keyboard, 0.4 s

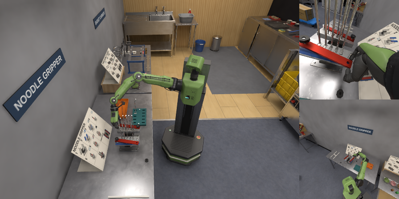R -277 1071 915, 22 97 -4, -17 0 -99, 20, tips 17 22 107, 17 71 108, 6 43 74, -10 40 66. Base. Camera 1973, -1 65 76, 100 2 0

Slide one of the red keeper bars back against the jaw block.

> x8 thumb 1 3 0 index 2 -6 0
